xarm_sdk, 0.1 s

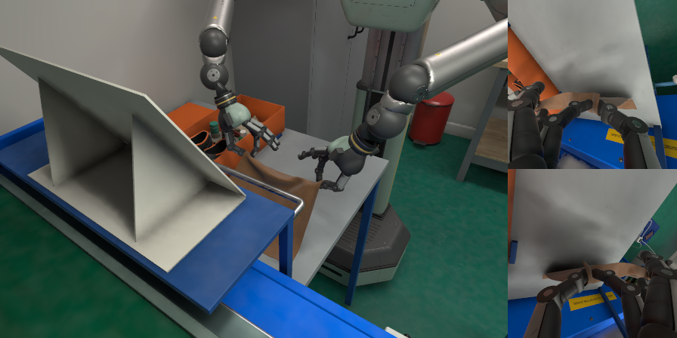R 659 -129 153, 7 50 -86, -52 76 40, 0, tips 0 -11 144, 23 77 145, 0 5 144, -23 78 145. L 657 94 154, 8 -51 -86, 51 76 -41, 0, tips 0 11 144, 23 -77 145, 0 -6 144, -23 -77 146. Base. Camera 1274 372 711, -62 -49 -61, -59 80 -5
right.set_servo_cartesian([658.6, -129.3, 153.4, 155.1, 18.3, -154.0])
right.set_gripper_position(0)
right.move_thumb(0.0, -10.6, 143.7)
right.move_index(23.0, 77.3, 144.8)
right.move_middle(0.0, 5.5, 144.5)
right.move_ring(-23.0, 78.0, 145.4)
left.set_servo_cartesian([657.0, 94.4, 153.9, -154.6, 18.7, 154.6])
left.set_gripper_position(0)
left.move_thumb(0.0, 10.7, 143.7)
left.move_index(23.0, -77.0, 144.8)
left.move_middle(0.0, -6.2, 144.2)
left.move_ring(-23.0, -77.2, 145.5)
base.move(0.0, 0.0, 0.0)

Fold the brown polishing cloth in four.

right.set_servo_cartesian([637.0, -127.1, 153.4, 152.9, 13.5, -154.6])
right.move_thumb(0.0, -4.8, 141.4)
right.move_index(23.0, 77.4, 144.8)
right.move_middle(0.0, -1.7, 140.8)
right.move_ring(-23.0, 77.9, 145.5)
left.set_servo_cartesian([635.4, 96.6, 152.9, -152.1, 13.6, 154.8])
left.move_thumb(0.0, 5.2, 141.6)
left.move_index(23.0, -77.1, 144.7)
left.move_middle(0.0, 1.2, 140.8)
left.move_ring(-23.0, -77.2, 145.6)
